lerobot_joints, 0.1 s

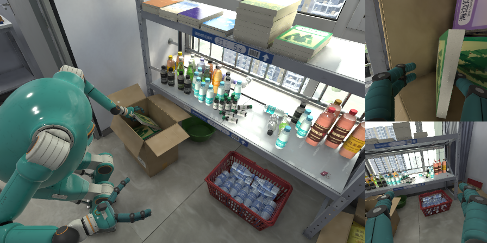R joints -15 18 54 138 121 -48 32, 331 -386 794, 91 41 -7, 40 -91 -9, 126, tips 0 -75 146, 12 74 147, -12 74 147. L joints 8 59 -24 92 -40 -37 118, 385 537 396, 71 36 -61, -55 -26 -79, 68, tips 0 57 146, 12 -28 146, -12 -28 146. Torso joints 254. Base. Camera 400 -795 1511, 18 71 -68, 97 -24 0
{"right_j1.pos": -14.7, "right_j2.pos": 17.6, "right_j3.pos": 53.8, "right_j4.pos": 138.0, "right_j5.pos": 120.6, "right_j6.pos": -48.3, "right_j7.pos": 31.5, "right_grip.pos": 100, "right_thumb_x.pos": 0.0, "right_thumb_y.pos": -74.9, "right_thumb_z.pos": 145.6, "right_index_x.pos": 11.5, "right_index_y.pos": 73.7, "right_index_z.pos": 146.7, "right_middle_x.pos": -11.5, "right_middle_y.pos": 73.7, "right_middle_z.pos": 146.7, "left_j1.pos": 8.0, "left_j2.pos": 58.7, "left_j3.pos": -24.2, "left_j4.pos": 91.6, "left_j5.pos": -39.9, "left_j6.pos": -37.5, "left_j7.pos": 118.0, "left_grip.pos": 54, "left_thumb_x.pos": 0.0, "left_thumb_y.pos": 56.9, "left_thumb_z.pos": 146.1, "left_index_x.pos": 11.5, "left_index_y.pos": -28.2, "left_index_z.pos": 145.6, "left_middle_x.pos": -11.5, "left_middle_y.pos": -27.5, "left_middle_z.pos": 145.5, "t1.pos": 254.3, "forward.pos": 0.0, "left.pos": 0.0, "turn_left.pos": 0.0}

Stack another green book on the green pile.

{"right_j1.pos": -14.7, "right_j2.pos": 17.6, "right_j3.pos": 53.8, "right_j4.pos": 138.0, "right_j5.pos": 120.6, "right_j6.pos": -48.3, "right_j7.pos": 31.5, "right_grip.pos": 100, "right_thumb_x.pos": 0.0, "right_thumb_y.pos": -74.9, "right_thumb_z.pos": 145.6, "right_index_x.pos": 11.5, "right_index_y.pos": 73.7, "right_index_z.pos": 146.7, "right_middle_x.pos": -11.5, "right_middle_y.pos": 73.7, "right_middle_z.pos": 146.7, "left_j1.pos": 9.8, "left_j2.pos": 60.5, "left_j3.pos": -25.9, "left_j4.pos": 90.9, "left_j5.pos": -34.1, "left_j6.pos": -36.4, "left_j7.pos": 115.4, "left_grip.pos": 18, "left_thumb_x.pos": 0.0, "left_thumb_y.pos": 26.5, "left_thumb_z.pos": 144.6, "left_index_x.pos": 11.5, "left_index_y.pos": -12.4, "left_index_z.pos": 141.0, "left_middle_x.pos": -11.5, "left_middle_y.pos": -11.6, "left_middle_z.pos": 141.0, "t1.pos": 254.3, "forward.pos": 0.1, "left.pos": 0.1, "turn_left.pos": 0.0}
